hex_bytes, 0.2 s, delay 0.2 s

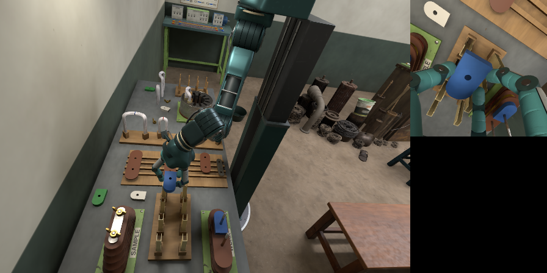R -11 541 419, 0 100 -1, 100 0 9, 37, tips 0 -43 152, 17 10 153, -16 9 153. Base. Camera 699, 10 64 76, 99 -16 0

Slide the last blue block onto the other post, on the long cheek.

6189D37BB8017E57E6DA1800800800800800800800800800800800800
